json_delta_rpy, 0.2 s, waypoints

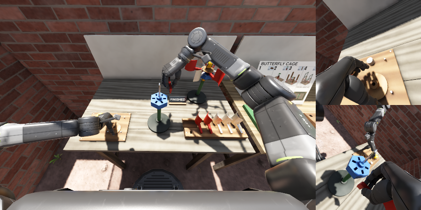R 486 -62 263, -1 1 -100, -31 95 1, 5, tips 17 35 124, 20 57 126, 4 54 125, -12 50 121, -26 50 109. L 378 270 54, 3 -9 -100, -94 -33 0, 93, tips 15 8 124, 21 -98 127, 4 -101 125, -12 -103 122, -28 -100 104. Base. Head 0 50. Camera 71 1 612, 64 0 -77, 0 -100 0

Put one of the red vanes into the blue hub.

{"right": {"position": {"x": 1.5, "y": 59.3, "z": 16.8}, "rotation": {"roll": 0.4, "pitch": -0.5, "yaw": 14.0}, "grip": 0.00, "thumb": {"thumb_x": 2.5, "thumb_y": 33.1, "thumb_z": -15.9}, "index": {"index_x": -0.2, "index_y": -21.7, "index_z": -10.3}, "middle": {"middle_x": 0.5, "middle_y": -7.6, "middle_z": -3.7}, "ring": {"ring_x": 0.6, "ring_y": -3.1, "ring_z": -1.5}, "little": {"little_x": -0.1, "little_y": -0.1, "little_z": 0.0}}, "left": {"position": {"x": 0.1, "y": 0.5, "z": 0.1}, "thumb": {"thumb_x": 0.0, "thumb_y": 0.1, "thumb_z": 0.4}, "index": {"index_x": 0.1, "index_y": -3.9, "index_z": -1.3}, "middle": {"middle_x": 0.0, "middle_y": -0.2, "middle_z": 0.0}, "ring": {"ring_x": 0.0, "ring_y": -0.2, "ring_z": 0.0}, "little": {"little_x": -0.4, "little_y": -0.6, "little_z": -0.4}}}
